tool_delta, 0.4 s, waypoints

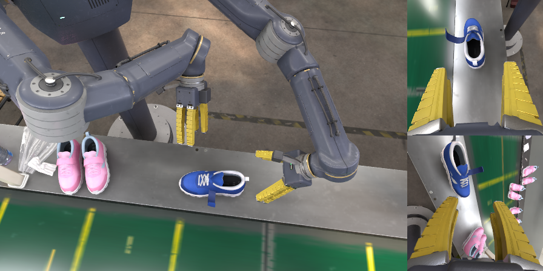R -31 726 319, 0 76 -65, -39 -59 -70, 71. L 167 813 223, -64 77 4, 6 0 100, 105. Camera 952, 0 91 40, 100 0 0

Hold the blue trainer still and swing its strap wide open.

R499498496500499500499 L499499489499500501499
